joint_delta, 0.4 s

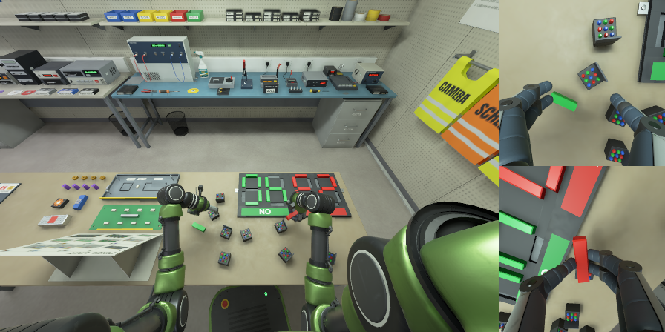R joints 19 -15 129 25 -82 144, 400 -285 874, 0 1 -100, -94 -34 0, 13, tips 0 -15 145, 12 15 147, -12 15 147. L joints -2 3 112 44 -108 90, 489 125 881, 19 -5 -98, -26 -97 0, 85, tips 0 52 146, 12 -51 147, -12 -51 147. Torso joints 624. Base. Camera 108 -15 1626, 64 -12 -76, -19 -98 0

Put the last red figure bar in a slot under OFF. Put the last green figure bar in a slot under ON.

R655596414505482485488t500511495i500490496m500489496 L494428587402458124501t500500500i500501501m500500500 B500500500
